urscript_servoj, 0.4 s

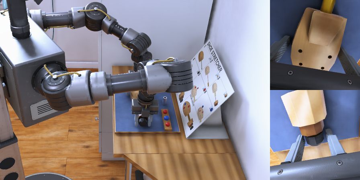R joints 104 35 -124 121 -60 -3 114, 441 -250 35, 0 2 -100, 85 -53 -1, 46. L joints 94 -16 -116 58 -68 17 -135, 556 -64 32, 1 0 -100, -86 52 -1, 104. Torso joints 706. Base. Camera -272 -1082 1057, 49 62 -61, 81 -58 6
servoj([1.8154, 0.6039, -2.1726, 2.1074, -1.0552, -0.0512, 1.9830]) # right
rq_move(148) # right
servoj([1.6487, -0.2784, -2.0209, 1.0123, -1.1946, 0.2985, -2.3495]) # left
rq_move(13) # left
set_torso([0.706])
set_base([0.000, 0.000, 0.0000])

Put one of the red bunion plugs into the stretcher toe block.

servoj([1.8514, 0.6046, -2.1601, 2.1253, -1.0809, -0.0104, 2.0064]) # right
servoj([1.6863, -0.2599, -1.9996, 1.0543, -1.2093, 0.3012, -2.3422]) # left
set_base([0.000, 0.000, -0.0001])
